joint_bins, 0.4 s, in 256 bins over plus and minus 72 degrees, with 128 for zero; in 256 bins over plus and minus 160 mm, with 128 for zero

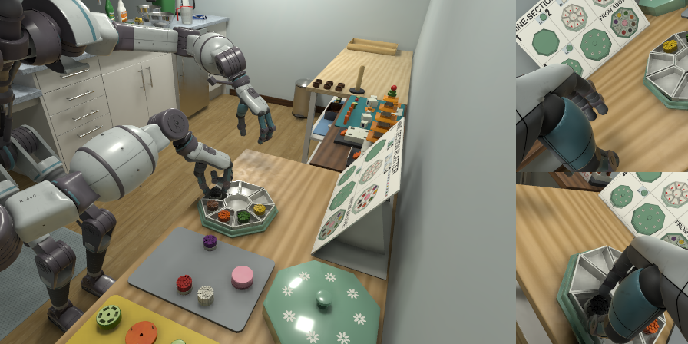R joints 91 26 -76 112 -143 76 -127, 662 119 55, 1 1 -100, 87 50 1, 20, tips 21 29 153, 23 84 155, 9 55 83. L joints 79 74 -51 119 60 -63 36, 677 357 136, -1 0 -100, -98 17 1, 59, tips 21 -18 153, 33 -98 154, 9 -98 154. Torso joints 402. Base. Camera 1071 -577 647, -31 78 -55, 92 39 5

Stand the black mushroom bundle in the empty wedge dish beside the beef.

131 129 130 129 131 130 127 47 128 126 128 128 129 128 128 128 128 128 128 128 128 128 128 128 128 128 128 128 128 128 128 128 128 128 128 128 128 128
